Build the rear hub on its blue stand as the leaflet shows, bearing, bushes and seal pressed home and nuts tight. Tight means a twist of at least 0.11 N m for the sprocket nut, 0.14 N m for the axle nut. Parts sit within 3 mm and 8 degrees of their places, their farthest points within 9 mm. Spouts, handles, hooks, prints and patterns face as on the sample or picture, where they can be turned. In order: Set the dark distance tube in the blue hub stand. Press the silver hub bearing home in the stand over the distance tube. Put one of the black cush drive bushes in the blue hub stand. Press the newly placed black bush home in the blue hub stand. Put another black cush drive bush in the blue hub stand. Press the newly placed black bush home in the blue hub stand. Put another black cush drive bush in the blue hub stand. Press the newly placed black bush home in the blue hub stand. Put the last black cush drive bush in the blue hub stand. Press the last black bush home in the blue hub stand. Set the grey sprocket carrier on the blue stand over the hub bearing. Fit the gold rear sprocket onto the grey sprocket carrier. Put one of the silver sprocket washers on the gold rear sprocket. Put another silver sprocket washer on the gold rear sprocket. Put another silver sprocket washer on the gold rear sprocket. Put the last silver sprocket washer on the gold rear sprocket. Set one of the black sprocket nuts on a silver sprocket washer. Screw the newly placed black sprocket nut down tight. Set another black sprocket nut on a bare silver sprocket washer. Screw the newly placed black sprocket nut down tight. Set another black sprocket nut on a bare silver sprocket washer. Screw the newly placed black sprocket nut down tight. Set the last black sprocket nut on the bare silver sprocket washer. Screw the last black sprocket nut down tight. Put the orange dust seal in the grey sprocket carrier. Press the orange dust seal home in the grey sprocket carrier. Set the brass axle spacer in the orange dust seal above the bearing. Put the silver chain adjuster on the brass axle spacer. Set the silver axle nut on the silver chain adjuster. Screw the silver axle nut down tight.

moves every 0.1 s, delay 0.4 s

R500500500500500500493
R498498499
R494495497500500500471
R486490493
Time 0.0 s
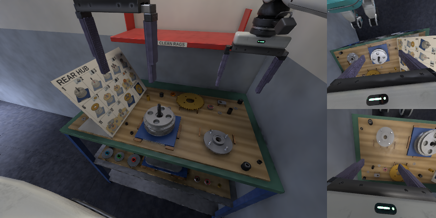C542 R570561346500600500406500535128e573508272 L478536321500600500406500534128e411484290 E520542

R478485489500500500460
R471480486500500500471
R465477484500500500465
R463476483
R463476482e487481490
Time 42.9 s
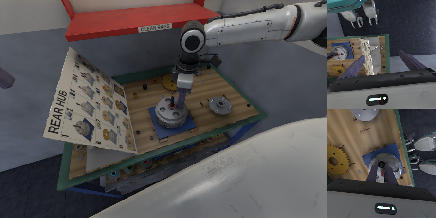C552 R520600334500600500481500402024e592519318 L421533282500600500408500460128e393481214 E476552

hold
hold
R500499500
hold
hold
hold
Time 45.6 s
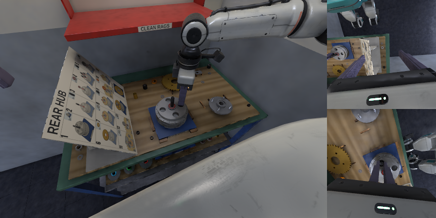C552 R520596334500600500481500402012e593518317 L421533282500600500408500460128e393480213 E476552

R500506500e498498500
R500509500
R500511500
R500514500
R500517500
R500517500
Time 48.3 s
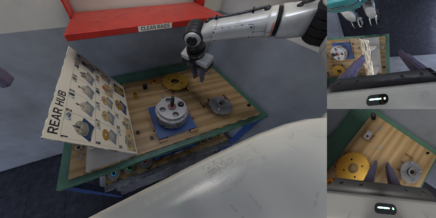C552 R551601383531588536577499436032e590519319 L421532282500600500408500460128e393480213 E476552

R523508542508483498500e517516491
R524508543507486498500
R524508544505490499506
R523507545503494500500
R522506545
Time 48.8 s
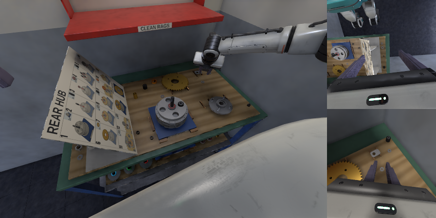C552 R563606403520579558595500468032e599526315 L421533282500600500408500460128e393480213 E476552

R520505543502499501500
R518505539
R514507530
R509510521
R504510511
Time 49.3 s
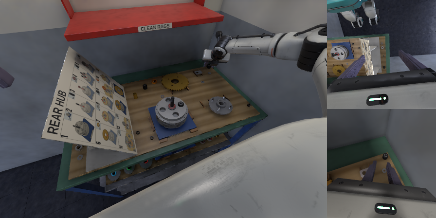C552 R578610430513575565598499481038e592535319 L421533282500600500408500460128e393480213 E476552

R501509504
hold
hold
hold
R500500500
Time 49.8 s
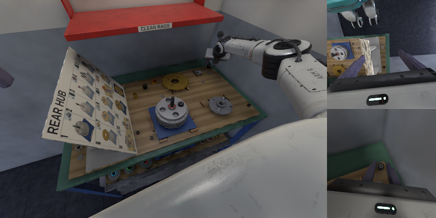C552 R582615439513574566598500482038e580544323 L421533282500600500408500460128e393480213 E476552

hold
hold
R500500500500501500462
hold
R500500500500500500500
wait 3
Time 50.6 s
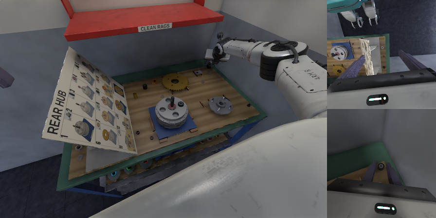C552 R582615440513574566598500481036e580544323 L421533282500600500408500460128e393480213 E476552

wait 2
R499494500
R498488497
R494484487
R489484477e531472490
R483487467
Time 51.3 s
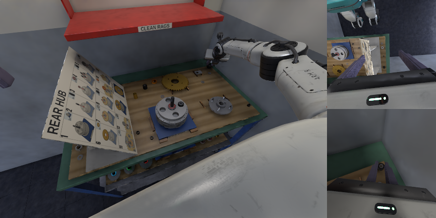C552 R582615440513574566598500481024e581543323 L421533282500600500408500460128e393480213 E476552

R479492459
R477493456
R476492455
R475489455
R475487456
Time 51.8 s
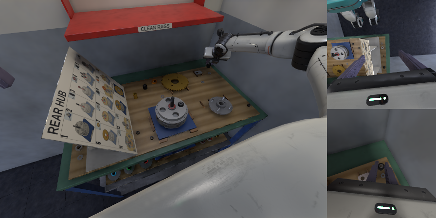C552 R575607425513574566598500481024e596531317 L421533282500600500408500460128e393480213 E476552

R475485456e512492490
R475484456e509492492
R475483457e505493495
R475483458
R475483457
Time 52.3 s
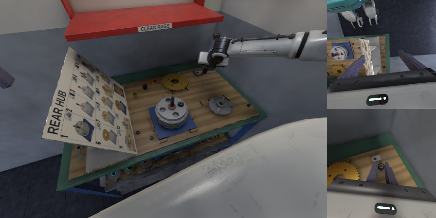C552 R561601401513574566598500481024e607527310 L421533282500600500408500460128e393480213 E476552

R475483457
R475485457
R474485457
R474486456e482486511
R474488456e476483513
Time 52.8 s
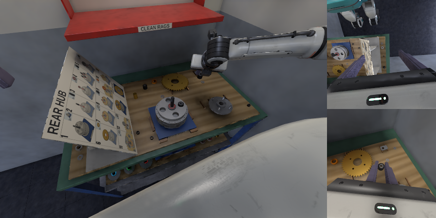C552 R547591377513574566598500481024e608524308 L421533282500600500408500460128e393480213 E476552

R473489456
R473490455
R473491455
R472492455e452480514
R473494455e446469508
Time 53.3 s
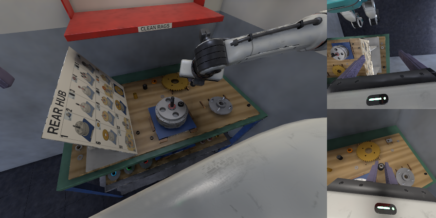C552 R534584355513574566598501481024e600519313 L421533282500600500408500460128e393480213 E476552

R474495457e442462499
R479504465e448476498
R486517477
R493525488
R497526496
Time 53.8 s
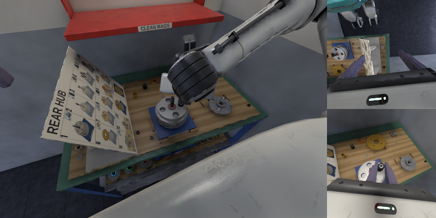C552 R519579330513574567598500481024e576507320 L421533282500600500408500460128e393480213 E476552

R499521499
R500514500
R500507500
hold
hold
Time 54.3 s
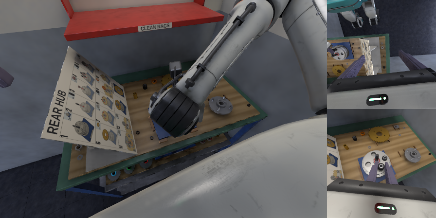C552 R514589322513574566598500481024e556505321 L421532282500600500408500460128e393480213 E476552

hold
R499500500
hold
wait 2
R500502500
R500505500
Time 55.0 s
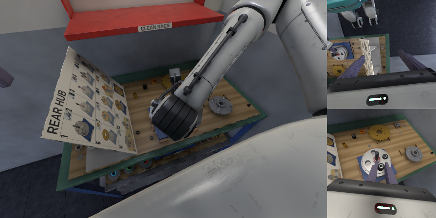C552 R514592322513574566598500481024e555508322 L421532282500600500408500460128e393480213 E476552

R499507500
R499509500
R500509500
R500508500
hold
R500501500
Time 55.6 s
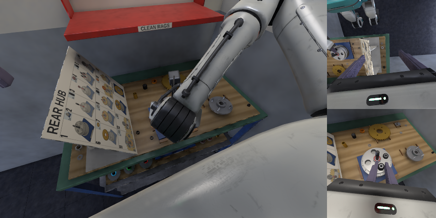C552 R514594322513574566598500481024e553510323 L421532282500600500408500460128e393480213 E476552

hold
hold
R500501500499500500510
R500501500499500500507
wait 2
R500498500
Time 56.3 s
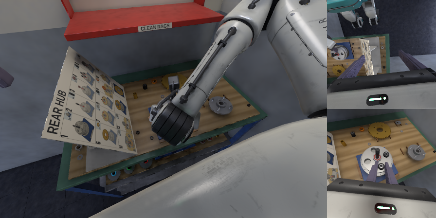C552 R514596322513574566598500481024e552511324 L421532282500600500408500460128e393480213 E476552

R500493500498500501500
R500492499491500502500
R501497499482500503500
R501501499476500504500
R500502498474500505500
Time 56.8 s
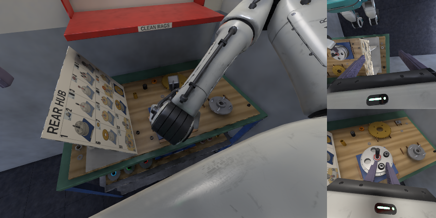C552 R514596322513575565598500481031e554510323 L421532282500600500408500460128e393480213 E476552

R499503498474500505500
R500503498474500505500
R500502499478500505500
R499501499484499504500e513508497
R499501499490499502482
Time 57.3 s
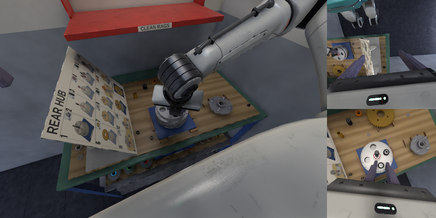C552 R514595321507595531598499480031e580513321 L421532282500600500408500460128e393480213 E476552

R500501499496500501500
hold
hold
hold
hold
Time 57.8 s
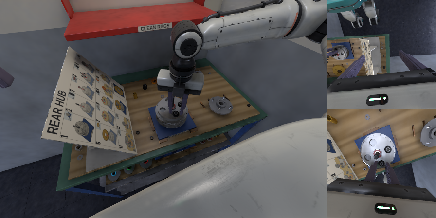C552 R513596320500600500598500481031e588517319 L421533282500600500408500460128e393480213 E476552

R500501500
R500504500
R500508500
R500511500
R500513500
R501516500
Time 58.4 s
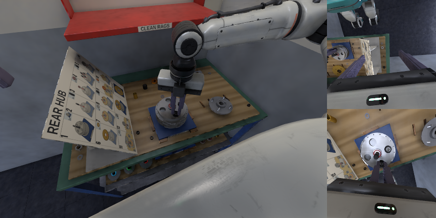C552 R514597320500600500598500481013e588518319 L421533282500600500408500460128e393480213 E476552

R501517500
hold
hold
hold
R501512500
R501504500
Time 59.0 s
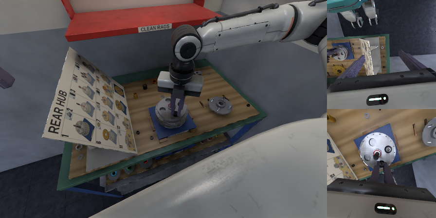C552 R513598321500600501598500481013e588519320 L421533282500600500408500460128e393481214 E476552

R500489500
R500473501e501487496
R498461505501499500500e500480495
R496462511503498500508
R491473524505495499500
R487484537508492498515
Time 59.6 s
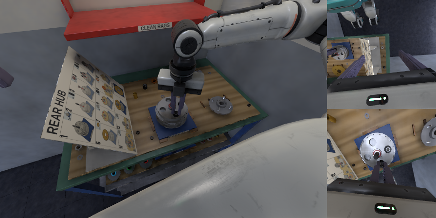C552 R514594320500600500598500481013e588518319 L421532281500600500408500460128e393480213 E476552

R484492543509491499500
R483496544510490500521e483496504
R482503544511489500500e483498504
R480509542512489500500e483503506
R478518537512489501500e485509507
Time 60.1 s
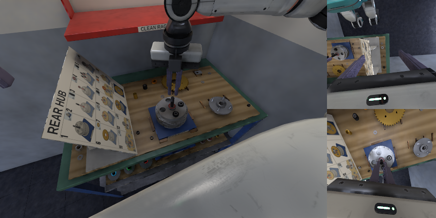C552 R508579335501599511600500492027e582511319 L421533282500600500408500460128e393480213 E476552

R477526532511489502500e486512507
R478533527511490502500e487515507
R478537523511490502500e487518507
R478539520510490503500e488519506
R477538521509491503500
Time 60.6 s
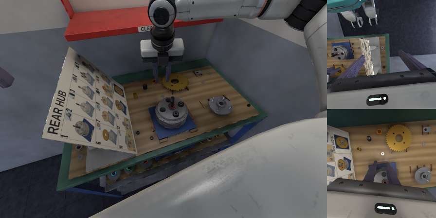C552 R497586357497595530599500513034e573513323 L421533282500600500408500460128e393480213 E476552

R476532525508492503500
R475526530506494503504
R475517534504497502500
R476511534
R482512526
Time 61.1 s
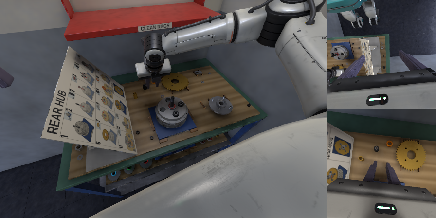C552 R485605370487588545596499530034e564523326 L421532282500600500408500460128e393480213 E476552

R489515517500499501500
R494514508
R498510503
R499505500
hold
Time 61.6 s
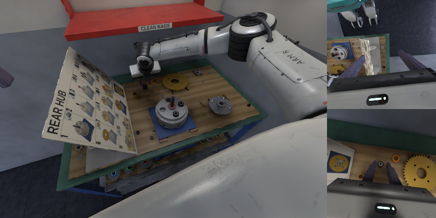C552 R474613386484587547595500533038e551532327 L421533282500600500408500460128e393480213 E476552

hold
hold
hold
R500500500500500500462
hold
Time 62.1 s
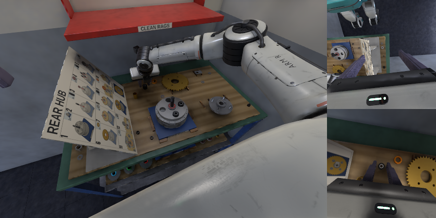C552 R473616386483587547594500533038e550534327 L421533282500600500408500460128e393480213 E476552

hold
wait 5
R501495500
R502489498
R508485489e513484500
R516483479
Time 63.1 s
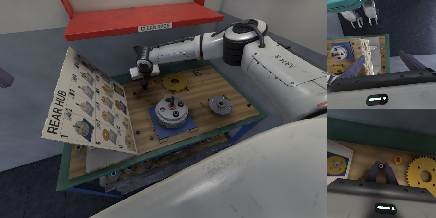C552 R473616386483587547594500533024e550534327 L421533282500600500408500460128e393480213 E476552

R523484471
R527485466
R526480466
R524472469
R523467471
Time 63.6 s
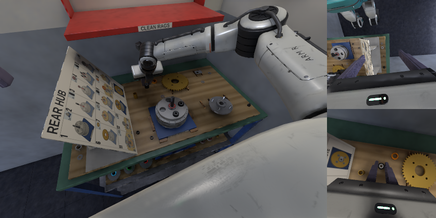C552 R480608378483586548594500533024e560526327 L421532282500600500408500460128e393480213 E476552

R523467472
R524472469e526483489
R525478466e525485488
R524486466
R522496468
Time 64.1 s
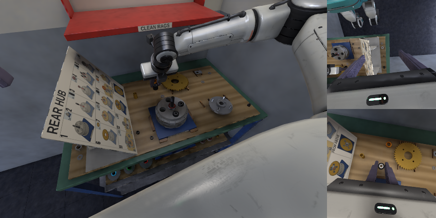C552 R493593360483586548594501533024e578518323 L421532282500600500408500460128e393480213 E476552

R516507477
R509515486
R504515494
R501510498
R500505500
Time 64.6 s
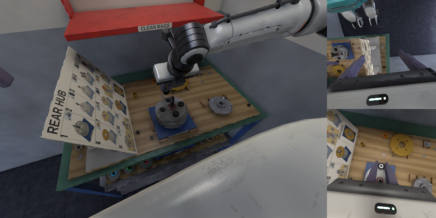C552 R505588343483586547594500533024e590515318 L421532282500600500408500460128e393480213 E476552

hold
hold
hold
hold
R500502500
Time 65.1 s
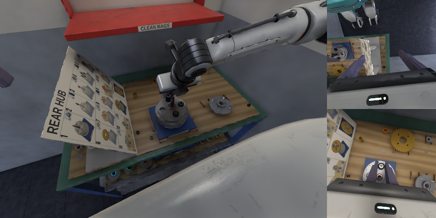C552 R506593342483587547594500533024e590517318 L421532282500600500408500460128e393480213 E476552

R500505499
R500508499
R500509500
R500508501
R500507500
R500504500
hold
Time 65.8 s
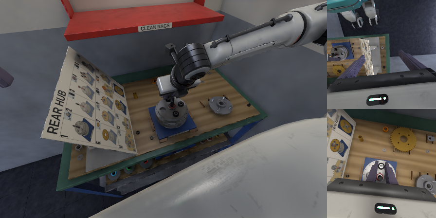C552 R506595342483587547594500533024e590518319 L421532282500600500408500460128e393480213 E476552

hold
hold
R500500500500500500510
R500500500500500500507
hold
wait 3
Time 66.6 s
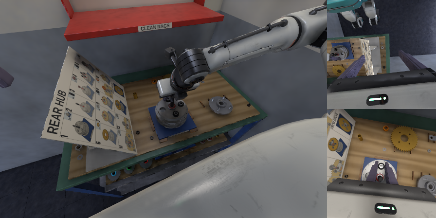C552 R506597342483587547594500533024e589519319 L421532282500600500408500460128e393480213 E476552

R500499500
R500495500498500499500
R500491500495500498500
R501495499488500495500
R502501498480501492500
R501502497476500492500e483494505
R500502496476500492500
